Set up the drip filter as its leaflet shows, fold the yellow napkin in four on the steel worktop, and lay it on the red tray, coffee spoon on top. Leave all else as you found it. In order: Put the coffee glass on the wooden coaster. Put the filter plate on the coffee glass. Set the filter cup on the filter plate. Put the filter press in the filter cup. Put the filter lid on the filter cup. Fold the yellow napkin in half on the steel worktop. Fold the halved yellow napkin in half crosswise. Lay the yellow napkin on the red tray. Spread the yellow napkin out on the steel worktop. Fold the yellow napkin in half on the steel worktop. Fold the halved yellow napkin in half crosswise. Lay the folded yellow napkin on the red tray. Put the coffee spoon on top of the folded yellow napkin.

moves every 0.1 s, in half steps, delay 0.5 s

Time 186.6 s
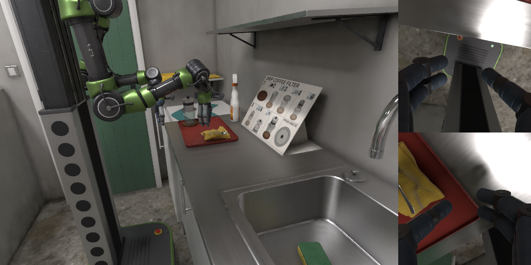C521 R505584484501600500464500407029t500476646i512522647m488522646e417548441 L448595534500600500532500405040t500529646i512472647m488472647e356537548

hold
hold
hold
hold
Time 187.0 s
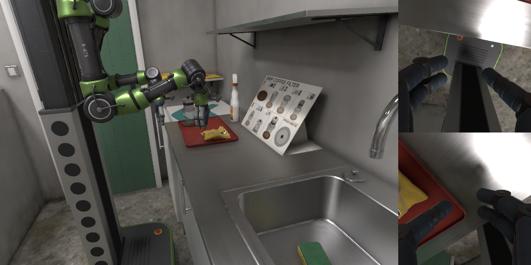C521 R503583479500600500463500407029t500476646i512522647m488522646e415548440 L448595534500600500532500405040t500529646i512472647m488472647e356537548

hold
hold
hold
hold
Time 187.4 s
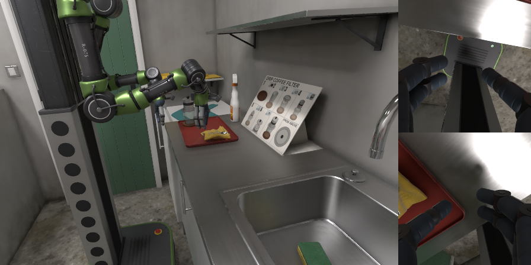C521 R503583479500600500463500407029t500476646i512522647m488522646e415548440 L448595534500600500532500405040t500529646i512472647m488472647e356537548

hold
hold
hold
hold
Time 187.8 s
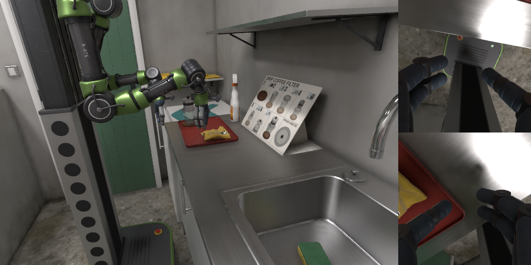C521 R503583479500600500463500407029t500476646i512522647m488522646e415548440 L448595534500600500532500405040t500529646i512472647m488472647e356537548

done
